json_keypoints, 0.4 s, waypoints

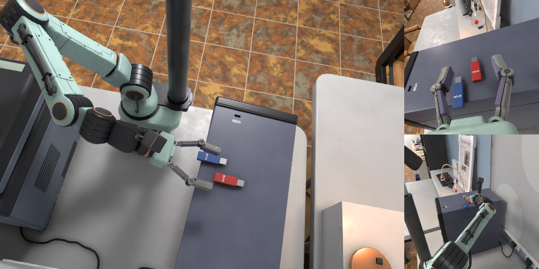R 248 213 451, 7 95 -31, 100 -7 0, 55. Camera 433 190 979, -42 0 -91, -16 98 8
{"arm": {"points": [239.8, 98.8, 488.2, 210.4, 215.4, 451.6, 285.2, 210.2, 451.4]}}

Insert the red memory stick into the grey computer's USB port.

{"arm": {"points": [248.0, 113.5, 447.4, 226.2, 232.2, 429.4, 270.1, 232.1, 429.2]}}
